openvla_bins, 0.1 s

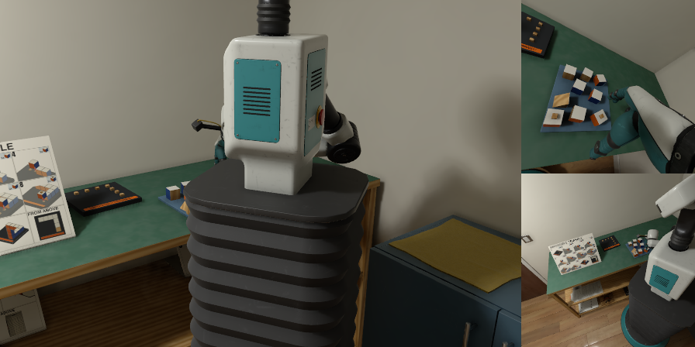R -119 -5 1582, -4 95 31, -21 -32 92, 96, tips 15 -12 123, 23 106 124, 6 106 125, -10 40 66, -21 39 60. Base. Camera 639, 1 -95 -32

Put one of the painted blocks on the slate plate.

128 128 128 128 128 128 255 128 128 128 128 128 128 128 128 128 128 128 128 128 128 128 128 114 138
